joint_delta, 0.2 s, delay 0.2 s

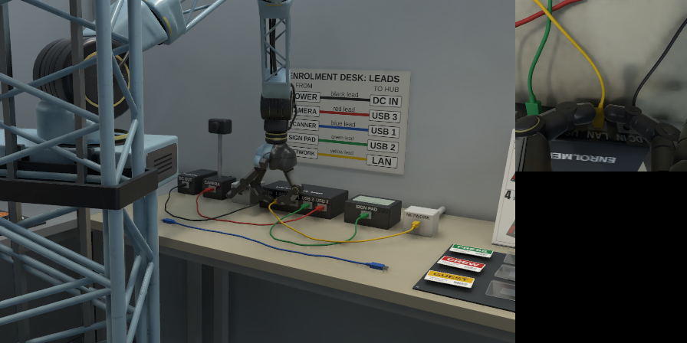R joints 35 50 21 105 -32 27 -70, 698 -210 31, 9 1 -100, 23 97 3, 9, tips 0 -19 157, 30 126 156, 0 14 160, -30 126 155. Torso joints 547. Camera -802 -481 419, 96 21 -19, 21 -98 2

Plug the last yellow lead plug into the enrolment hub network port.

R499498499503500500501505t500496499i500500500m500503499
